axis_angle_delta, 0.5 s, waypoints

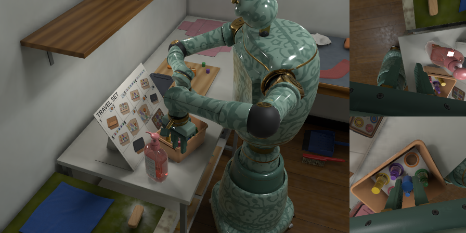R 370 -32 919, -1 0 -100, -94 -35 1, 20. L 433 277 1036, -1 0 -100, 62 -78 -1, 28. Base. Camera 556 1162 1898, -10 -77 -63, -99 14 -2

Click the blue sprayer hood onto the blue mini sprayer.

right position: -0.8 6.4 0.5; rotation: 0.98 -0.19 -0.02 0.5; gripper: 0.0
left position: 0.0 0.0 0.0; rotation: -1.00 -0.03 -0.03 0.1
base: 0.0 0.0 0.0
